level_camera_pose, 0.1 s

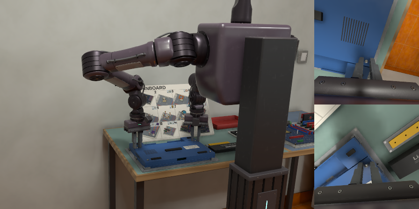R 199 524 1457, 1 100 0, 98 -1 -18, 17. L -78 524 1349, 0 100 0, -85 0 -52, 14. Base. Camera 570, 1 24 97, 100 -2 0
R550631614501600500598499482017 L480631587500600500415500448014 B500500500

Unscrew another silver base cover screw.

R550631614500600500596499471018 L480631587500600500409500458023
